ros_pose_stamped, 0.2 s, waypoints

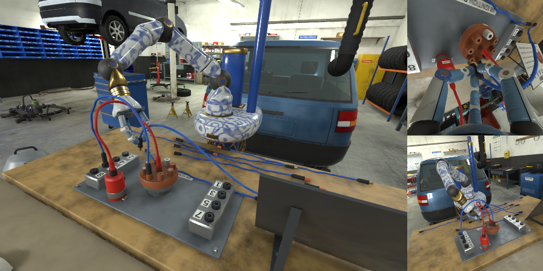R 555 -95 175, 19 53 -83, 24 79 56, 9, tips 0 -10 144, 13 5 145, -12 6 145. Base. Camera 965 318 432, -84 -37 -39, -42 91 3
pose: {position: {x: 0.5549, y: -0.0948, z: 0.1755}, orientation: {x: 0.142, y: 0.945, z: 0.289, w: 0.056}}
gripper: {position: 0.0091}
thumb: {thumb_x: 0.0000, thumb_y: -0.0098, thumb_z: 0.1437}
index: {index_x: 0.0133, index_y: 0.0047, index_z: 0.1449}
middle: {middle_x: -0.0124, middle_y: 0.0059, middle_z: 0.1452}
base: {forward: 0.0000, left: 0.0000, turn_left: 0.000}

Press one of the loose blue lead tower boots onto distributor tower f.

pose: {position: {x: 0.5794, y: -0.0709, z: 0.1568}, orientation: {x: 0.140, y: 0.933, z: 0.327, w: 0.061}}
gripper: {position: 0.0000}
thumb: {thumb_x: 0.0000, thumb_y: -0.0065, thumb_z: 0.1421}
index: {index_x: -0.0058, index_y: 0.0021, index_z: 0.1349}
middle: {middle_x: 0.0060, middle_y: 0.0000, middle_z: 0.1352}
base: {forward: 0.0005, left: 0.0001, turn_left: 0.000}
